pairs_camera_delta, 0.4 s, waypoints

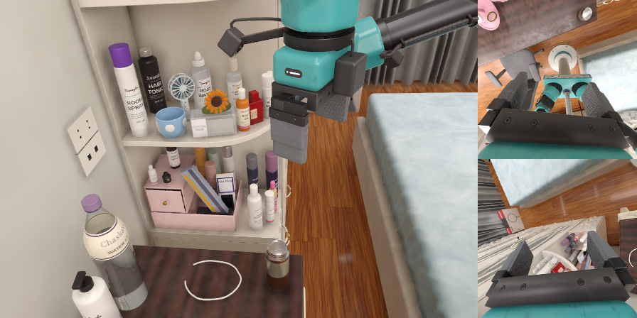R 232 -157 760, 43 39 81, -16 92 -36, 94. L 88 -37 422, 7 81 59, 61 -50 62, 94. Camera 1575, -7 -80 -59

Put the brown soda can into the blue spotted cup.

R: position x=-19 y=+70 z=+11 rotation rx=+12.5 ry=-3.9 rz=-27.0 | L: position x=+0 y=+0 z=+0
